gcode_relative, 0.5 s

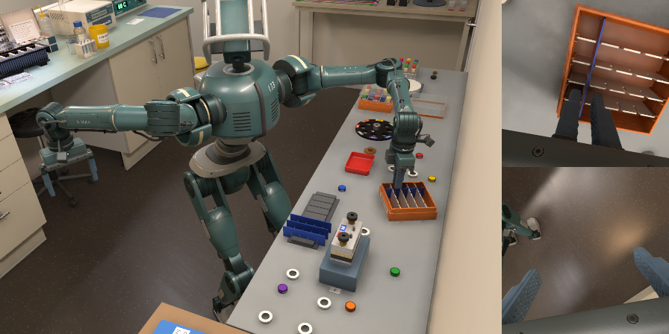R 57 -589 192, 0 0 -100, 0 -100 0, 110. L 507 254 66, 0 0 -100, 82 -58 1, 14. Base. Camera 1226 -757 915, -70 46 -55, 57 82 -5

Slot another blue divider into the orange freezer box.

T2 G91 G1 X-13.7 Y-56.2 Z40.9 A-0.1 B0.3 C-4.2 S22.8
